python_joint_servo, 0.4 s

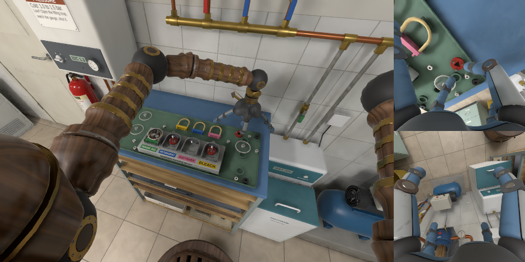R joints 1 96 83 96 -96 -96 -130, 516 -706 259, 0 0 -100, 84 54 0, 195, tips 0 -110 179, 109 0 179, 0 109 179, -109 0 179. L joints 15 94 -108 79 -82 73 68, 751 -18 65, 0 0 -100, 99 11 0, 37, tips 0 28 179, 146 0 157, 0 -28 179, -146 0 157. Torso joints 346. Base. Camera 113 23 709, 63 21 -75, 32 -95 0
right.servo_j([0.024, 1.671, 1.447, 1.668, -1.680, -1.684, -2.277])
right.gripper.move(0.195)
right.move_thumb(0.000, -0.110, 0.179)
right.move_index(0.109, 0.000, 0.179)
right.move_middle(0.000, 0.109, 0.179)
right.move_ring(-0.109, 0.000, 0.179)
left.servo_j([0.255, 1.642, -1.880, 1.370, -1.439, 1.281, 1.195])
left.gripper.move(0.037)
left.move_thumb(0.000, 0.028, 0.179)
left.move_index(0.146, 0.000, 0.157)
left.move_middle(0.000, -0.028, 0.179)
left.move_ring(-0.146, 0.000, 0.157)
torso.move(0.346)
base.move(0.000, 0.000, 0.000)

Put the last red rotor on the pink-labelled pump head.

left.servo_j([0.248, 1.608, -1.903, 1.355, -1.462, 1.251, 1.193])
left.move_index(0.145, 0.000, 0.158)
left.move_middle(0.000, -0.029, 0.178)
left.move_ring(-0.147, 0.000, 0.157)
